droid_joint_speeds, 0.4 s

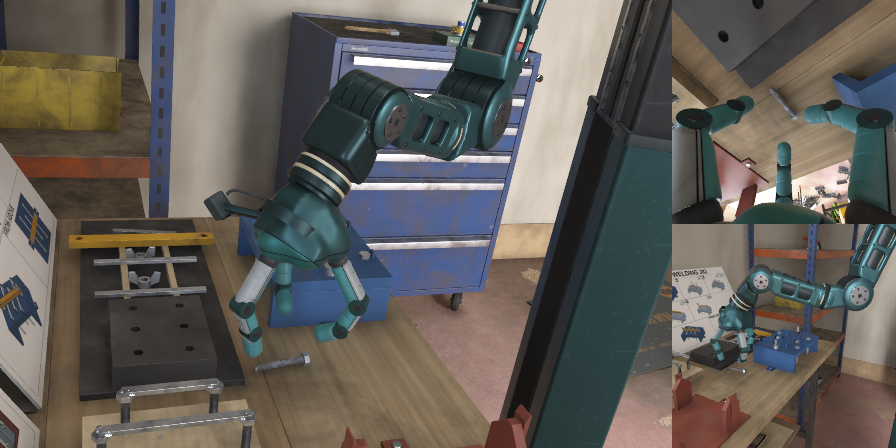R joints -63 13 93 -7 -66 -169, 294 384 52, 0 0 -100, -61 -79 0, 61, tips 0 -48 152, 29 17 140, -30 17 141. Torso joints 737. Base. Camera 213 987 442, 7 -91 -40, -98 -14 13

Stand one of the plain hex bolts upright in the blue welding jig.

[0.00, 0.00, 0.00, 0.00, 0.00, 0.00, 0.77, 0.000, 0.040, -0.037, -0.013, -0.008, 0.001, 0.016, -0.010, 0.001, 0.000, 0.000, 0.000, 0.000]
